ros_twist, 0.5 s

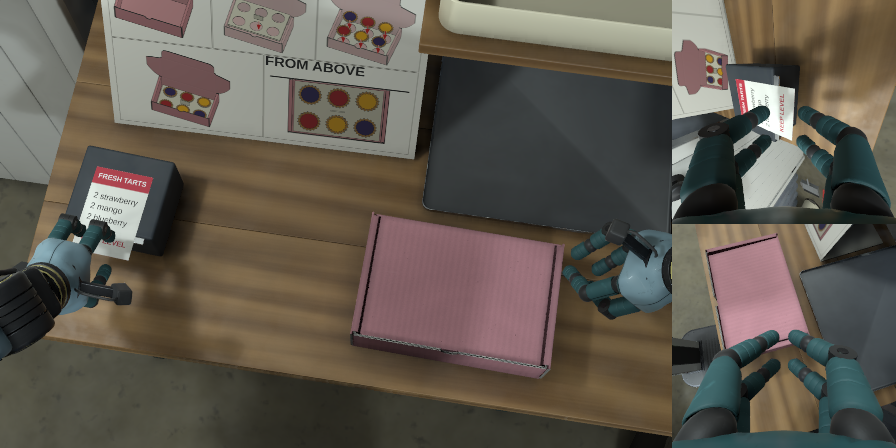R 546 -139 154, 12 56 -82, 98 -22 0, 8, tips 18 -12 132, 19 12 131, -19 12 131, -19 -12 131. L 450 447 107, 57 1 -82, -82 -1 -57, 28, tips 19 22 131, 19 -23 131, -19 -22 131, -19 22 131. Base. Camera 168 51 1255, 32 9 -94, 23 -97 -2

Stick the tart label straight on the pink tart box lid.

right_twist: {linear: {x: 0.000, y: 0.000, z: 0.000}, angular: {x: 0.00, y: 0.00, z: 0.00}}
right_gripper: {position: 0.008}
right_thumb: {thumb_x: 0.000, thumb_y: 0.000, thumb_z: 0.000}
right_index: {index_x: 0.000, index_y: 0.000, index_z: 0.000}
right_middle: {middle_x: 0.000, middle_y: 0.000, middle_z: 0.000}
right_ring: {ring_x: 0.000, ring_y: 0.000, ring_z: 0.000}
left_twist: {linear: {x: 0.022, y: 0.002, z: -0.040}, angular: {x: 0.00, y: 0.00, z: 0.00}}
left_gripper: {position: 0.028}
left_thumb: {thumb_x: 0.000, thumb_y: 0.000, thumb_z: 0.000}
left_index: {index_x: 0.000, index_y: 0.000, index_z: 0.000}
left_middle: {middle_x: 0.000, middle_y: 0.000, middle_z: 0.000}
left_ring: {ring_x: 0.000, ring_y: 0.000, ring_z: 0.000}
cmd_vel: {linear: {x: 0.000, y: 0.000}, angular: {z: 0.000}}
